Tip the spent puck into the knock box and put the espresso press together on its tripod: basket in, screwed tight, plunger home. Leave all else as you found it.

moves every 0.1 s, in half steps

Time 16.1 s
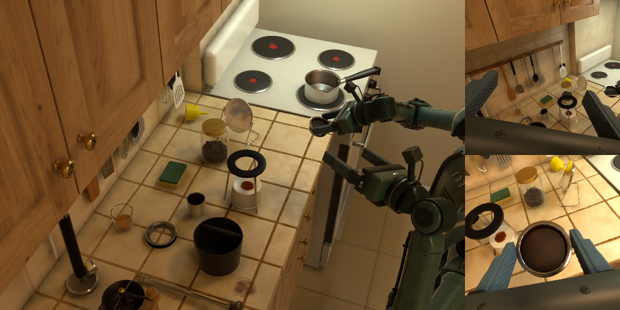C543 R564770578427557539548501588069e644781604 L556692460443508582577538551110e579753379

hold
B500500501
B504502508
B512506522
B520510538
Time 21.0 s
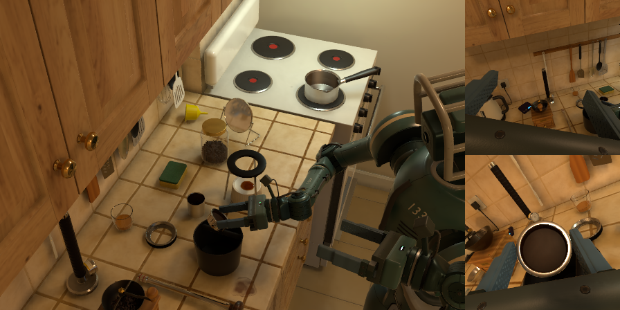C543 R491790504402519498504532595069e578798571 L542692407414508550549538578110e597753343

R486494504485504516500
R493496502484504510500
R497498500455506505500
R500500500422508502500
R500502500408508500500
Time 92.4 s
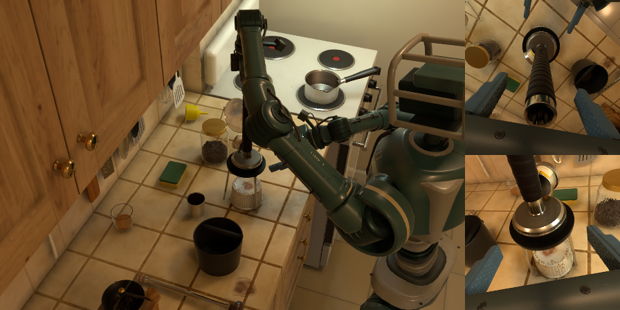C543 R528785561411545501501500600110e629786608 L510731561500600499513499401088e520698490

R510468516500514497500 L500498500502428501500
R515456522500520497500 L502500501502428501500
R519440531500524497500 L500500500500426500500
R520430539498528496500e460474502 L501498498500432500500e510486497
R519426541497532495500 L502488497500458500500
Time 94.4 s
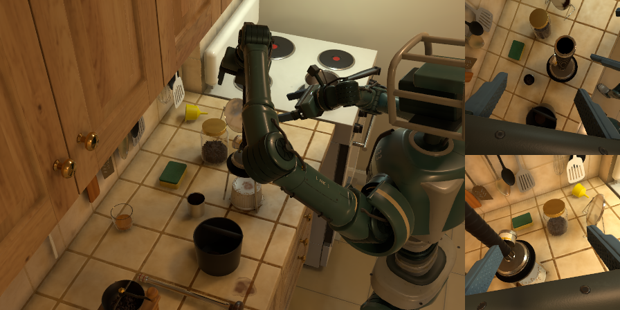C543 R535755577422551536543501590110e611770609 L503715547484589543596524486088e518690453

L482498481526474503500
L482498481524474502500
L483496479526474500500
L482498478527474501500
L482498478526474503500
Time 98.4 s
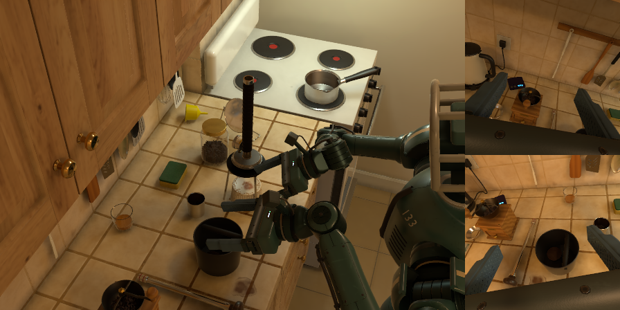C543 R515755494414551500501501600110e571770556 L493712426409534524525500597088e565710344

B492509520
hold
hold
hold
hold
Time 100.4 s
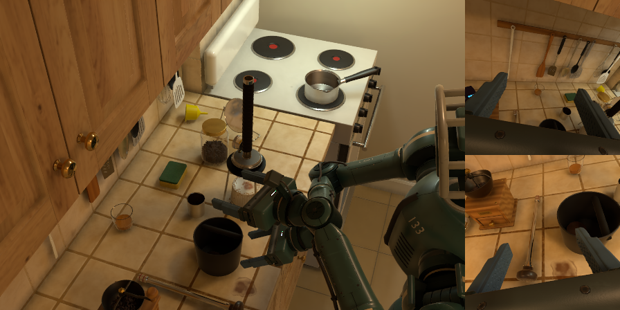C543 R509788470418555518523501597083e566783531 L498708454426526562563496577088e561704349

R486592450500518497500 L512488594506540505500e467490538
R486588450500518497500 L513488592508538503500e466490542
R488578457500516497500 L513488590508538503500e465490547
R490566464500514497500 L513488590506538505500
R493546477501510498500 L513488590506538505500
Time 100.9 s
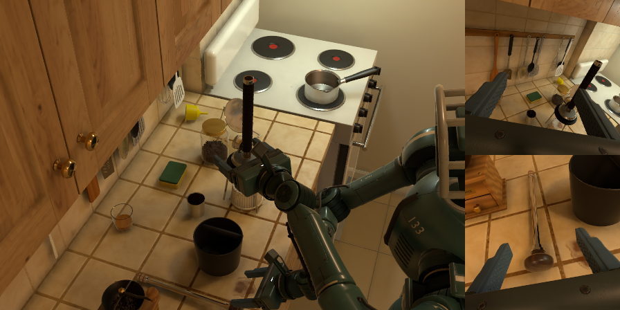C543 R505810458424557532538500592083e568789513 L501705479452519586587495550088e552702361

R496528486500506500500 L513486590506538505500
R498514493 L513486587506538505500
L511488586506538505500
L512490584506538505500
R500500500 L514488582508536506500
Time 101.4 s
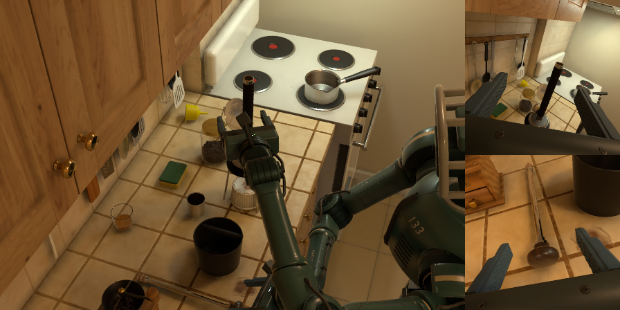C543 R505814456425557534541500591083e569790509 L505702503485513598599497515088e534718381

L513488574506532505500
L511492563506528505500
L508494545505520504500
L506496528503512502500
L503498512502506501500
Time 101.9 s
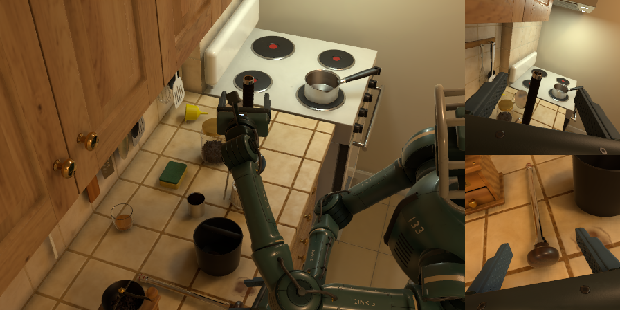C543 R505814456425557533541500591083e569790509 L508699518508509599600500492088e529728401

hold
L500500500
hold
R500502500500500500494
R500506497
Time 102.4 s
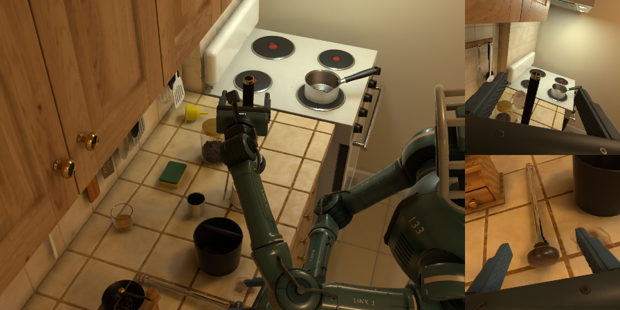C543 R505814456425557533541500591080e569790509 L508700519509508599600500491088e529729402

R498514496
R497524495
R495532493498498499500
R494538495
R494540498500498500500
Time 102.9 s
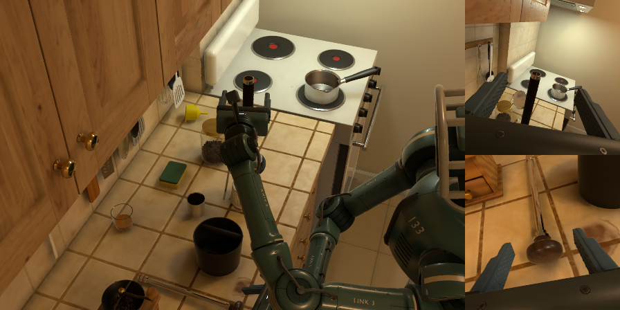C543 R503821455425558533540500592077e570791508 L508699519509508599600500491088e529728402

R496534499
R496526499
R497518500
R499512502
hold
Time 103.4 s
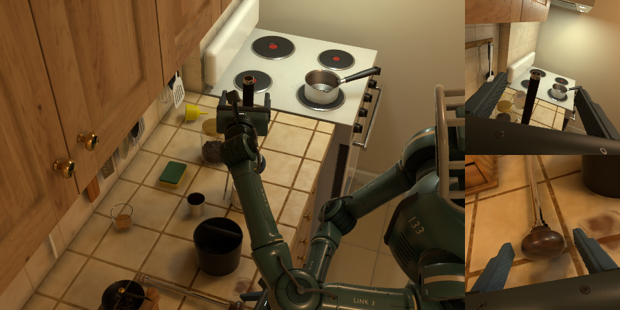C543 R502827455425557532540500592077e572793507 L508699519509508599600500491088e529728402

hold
R500500500500500500462
hold
hold
hold
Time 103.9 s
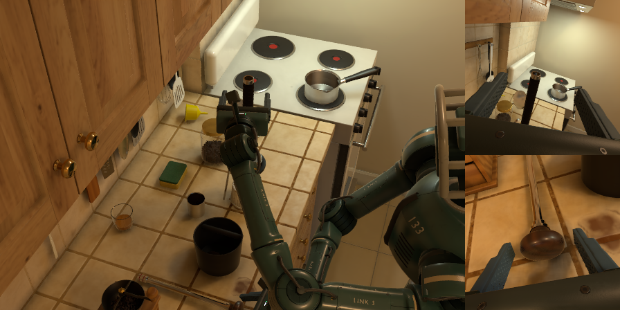C543 R502828455425557533540500592076e572793507 L508699519509508599600500491088e529728402

hold
hold
hold
hold
hold
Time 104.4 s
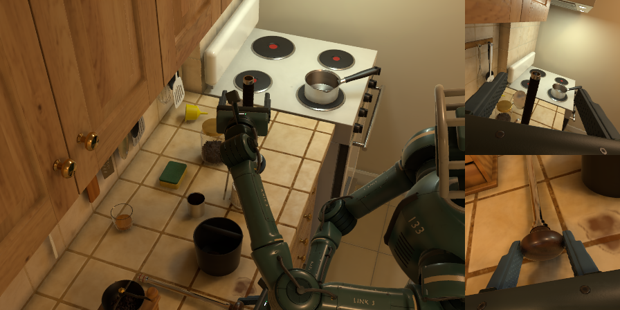C543 R502828455425557532540500592052e572793507 L508700519509508599600500491088e529728402

hold
R499494502500500503500
R497484500504500508500
R494468501509498515500
R493454502513498518500
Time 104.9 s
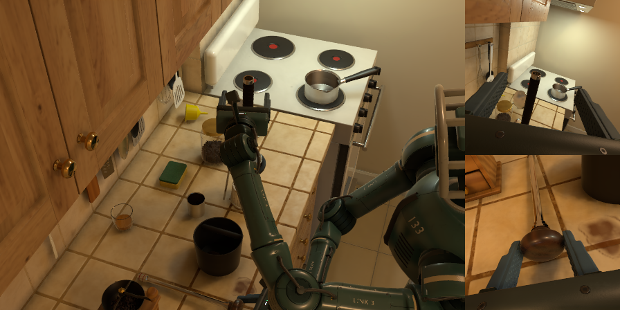C543 R502826455423554533539500592052e571792507 L508700519509508599600500491088e529728402

R488438506518496522500
R485426506521494525500
R480422509524492524500
R477424510527488521500
R471424510525486520500
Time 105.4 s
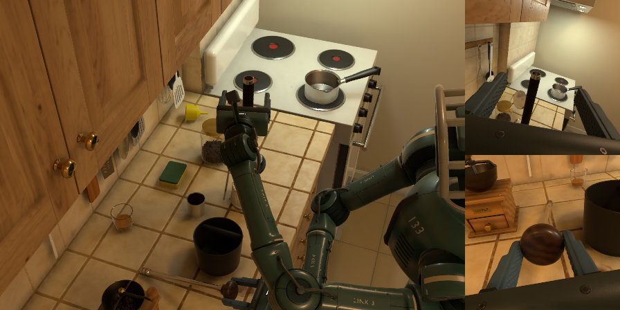C543 R498808457412530536535490593052e566785510 L508699519509508599600500491088e529728402

R467424512524484522500
R465428515523482523500
R462432516518480522500
R459436516515478522500
R458436518514474524500
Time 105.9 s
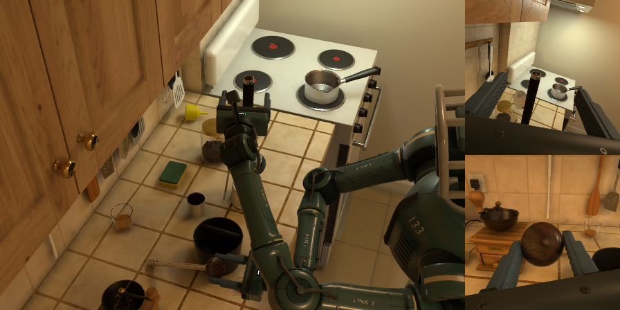C543 R487787461402503521520476595051e561775522 L508700519509508599600500491088e529728402

R455440518513474523500
R455444518508474522500
R452450518505474522500
R451454520503472522500
R450456521501472521500
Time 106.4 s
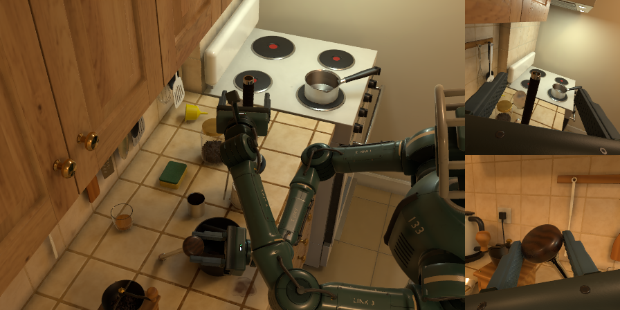C543 R475773465402481495500473596051e560766535 L508700519509508599600500491088e529728402

R449458523499474517500
R446458523495476509500
R443458524496476499500
R438458527494478488500
R436460529493480479500
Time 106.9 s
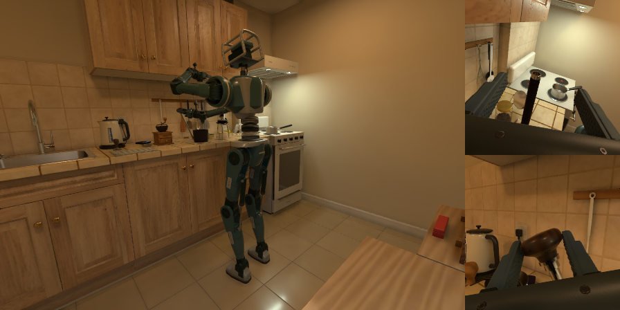C511 R385490696405477523528477593051e507486707 L451428713556508582582500443088e412457601

R464466551484484483500
R469470542486488484500
R477478529488492488500
R487486518493494493500
R494494509
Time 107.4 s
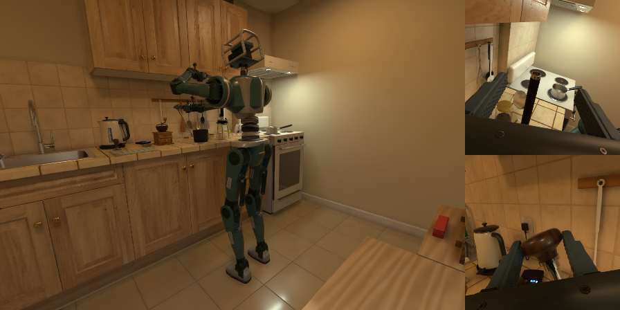C511 R378484706401492513515485598050e506478708 L451428713556508582582500443088e412457601

hold
hold
R512494504500502500500
R527488510500504500500e520476517
R547480524498506500500e538466530
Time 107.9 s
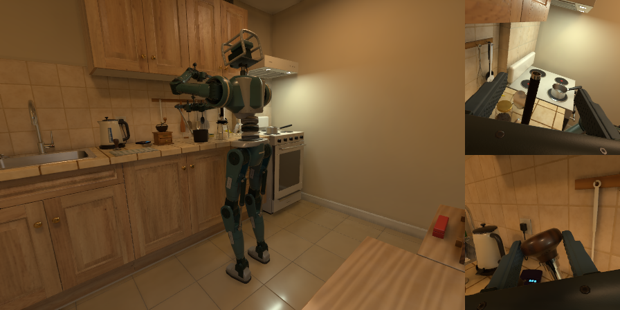C511 R380483707401492515516486598050e508475710 L450428713556508582582500443088e412456601

R564474532498508500500
R581472541498510498500
R590460545498512500500
R596458544498512500500
R597456538498512500500
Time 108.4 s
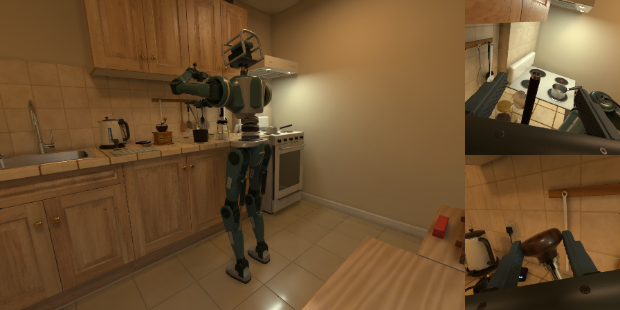C511 R402475718403494525525488596050e528465721 L451428713556508582582500443088e412457601

R598452534498512500500
R599450528498512500500e591456512
R598446522498512500500
R596444517496512499500
R595444511496512499500
